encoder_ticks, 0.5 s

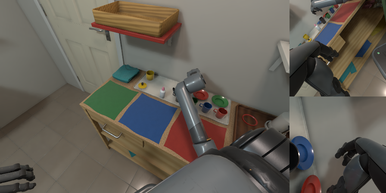R joints -4 12 17 112 -26 -63 4, 467 -562 112, -2 -62 -79, 89 -36 26, 61, tips 12 5 123, 27 90 125, 6 74 112, -14 43 57. L joints -21 53 27 126 -82 95 117, 311 280 183, 1 0 -100, -17 99 0, 96, tips 17 13 122, 29 -106 123, 6 -107 125, -18 -107 121. Torso joints 611. Base. Head -28 48. Camera 119 -37 604, 59 -31 -74, -47 -88 0
2002,2190,2244,3323,1750,1328,2091,61,12,5,123,27,90,125,6,74,112,-14,43,57,1805,2656,2355,3477,1116,3128,3377,96,17,13,122,29,-106,123,6,-107,125,-18,-107,121,611,0,0,2048,1729,2595

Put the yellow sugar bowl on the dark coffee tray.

2176,2211,2122,3112,1629,1185,2057,62,12,5,123,28,89,125,6,78,116,-13,43,57,1805,2656,2354,3476,1116,3128,3377,96,17,13,122,29,-106,123,6,-107,125,-18,-107,121,611,0,0,2048,1730,2595
